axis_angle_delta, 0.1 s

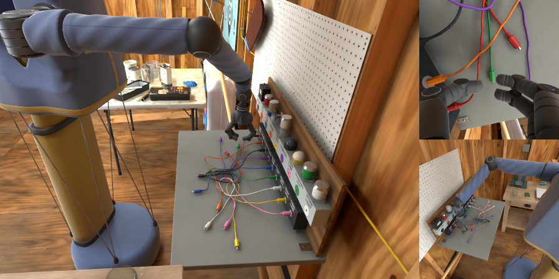R 728 243 56, 0 7 -100, -100 3 0, 21, tips 0 -23 159, 15 21 160, -15 21 160. Base. Camera 874 -969 837, -21 81 -54, 97 26 1

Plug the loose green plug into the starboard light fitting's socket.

position: -0.8 0.1 -0.3; rotation: 0.02 0.01 1.00 7.7; gripper: 2.2; thumb: 0.0 0.0 0.0; index: 0.0 0.0 0.0; middle: 0.0 0.0 0.0
